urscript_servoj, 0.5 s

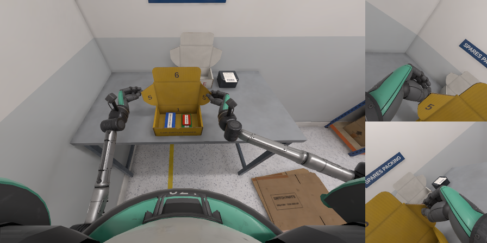R joints 29 52 -63 115 141 52 -7, 534 -126 1034, 74 64 -22, 67 -74 8, 0, tips 15 42 124, 22 54 125, 2 53 125, -13 53 121, -27 51 109. L joints -4 3 4 110 19 -23 64, 559 205 1035, 74 -64 -21, -66 -75 -7, 0, tips 15 -41 123, 21 -56 125, 4 -56 125, -12 -58 121, -27 -60 109. Torso joints 367. Base. Head 0 52. Camera 87 0 1417, 60 0 -80, 0 -100 0
servoj([0.5080, 0.8990, -1.0934, 1.9995, 2.4531, 0.9158, -0.1196]) # right
rq_move(255) # right
set_thumb([0.015, 0.042, 0.124]) # right
set_index([0.022, 0.054, 0.125]) # right
set_middle([0.002, 0.053, 0.125]) # right
set_ring([-0.013, 0.053, 0.121]) # right
set_little([-0.027, 0.051, 0.109]) # right
servoj([-0.0703, 0.0479, 0.0652, 1.9240, 0.3271, -0.3943, 1.1204]) # left
rq_move(255) # left
set_thumb([0.015, -0.041, 0.123]) # left
set_index([0.021, -0.056, 0.125]) # left
set_middle([0.004, -0.056, 0.125]) # left
set_ring([-0.012, -0.058, 0.121]) # left
set_little([-0.027, -0.060, 0.109]) # left
set_torso([0.367])
set_base([0.000, 0.000, 0.0000])
set_head([-0.0006, 0.8991])

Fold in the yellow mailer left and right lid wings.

servoj([0.5069, 0.8992, -1.0922, 2.0010, 2.4518, 0.9168, -0.1164]) # right
rq_move(254) # right
set_thumb([0.020, 0.082, 0.099]) # right
set_index([0.019, 0.029, 0.111]) # right
set_middle([0.005, 0.041, 0.118]) # right
set_ring([-0.012, 0.051, 0.120]) # right
servoj([-0.1572, -0.0366, -0.0005, 2.0101, 0.1552, -0.3839, 1.1960]) # left
rq_move(238) # left
set_thumb([0.015, -0.036, 0.125]) # left
set_index([0.021, -0.057, 0.126]) # left
set_middle([0.004, -0.056, 0.124]) # left
set_ring([-0.013, -0.057, 0.121]) # left
set_head([-0.0024, 0.8988])
